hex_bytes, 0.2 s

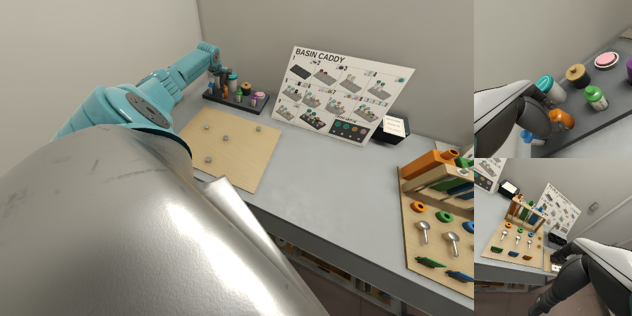R 547 277 -173, 0 100 0, 83 0 56, 96, tips 15 -12 123, 21 106 124, 4 106 125. L -63 464 752, 0 100 -1, -29 -1 -96, 13, tips 15 -28 125, 15 -67 126, 7 -45 64. Base. Camera 538, 0 82 57, 100 0 0

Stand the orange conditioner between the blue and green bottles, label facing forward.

800800800800800800000800800800800800800800800800802806804801804512FFF800800800800800800800800800800800800
